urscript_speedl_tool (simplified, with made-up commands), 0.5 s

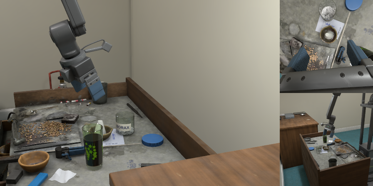R -150 277 883, 30 93 23, 62 0 -79, 94. Camera 892, 0 31 95, 100 0 0

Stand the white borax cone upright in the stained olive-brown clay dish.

halt
